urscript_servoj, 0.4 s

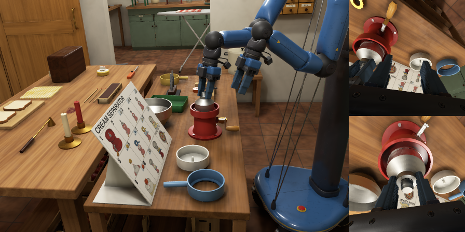R joints -36 40 58 -1 -83 6, 597 159 179, 22 13 -97, -51 86 1, 37. L joints 6 1 126 -1 -104 1, 483 260 232, 38 5 -92, -13 99 0, 56. Torso joints 777. Base. Camera 840 1378 664, -8 -90 -42, -99 12 -6
servoj([-0.6351, 0.7011, 1.0080, -0.0213, -1.4528, 0.1040]) # right
rq_move(156) # right
servoj([0.1048, 0.0179, 2.1927, -0.0109, -1.8187, 0.0253]) # left
rq_move(104) # left
set_torso([0.777])
set_base([0.000, 0.000, 0.0000])

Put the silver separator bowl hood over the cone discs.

servoj([-0.6350, 0.6991, 1.0097, -0.0216, -1.4529, 0.1029]) # right
rq_move(110) # right
servoj([0.1045, 0.0174, 2.1939, -0.0111, -1.8191, 0.0255]) # left
set_base([0.000, 0.000, -0.0002])
